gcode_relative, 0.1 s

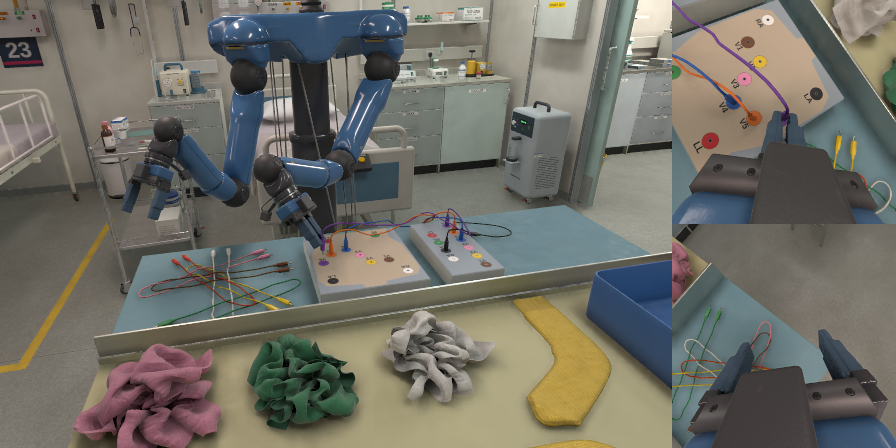R 430 -532 186, 45 -40 -80, -67 -74 0, 94. L 563 -93 106, 42 47 -78, 76 -65 2, 10. Base. Camera 1576 -230 630, -89 16 -42, 19 98 -3

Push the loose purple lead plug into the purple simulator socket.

T2 G91 G1 X-0.4 Y0.0 Z-1.7 A0.5 B0.2 C-0.3 S0.0
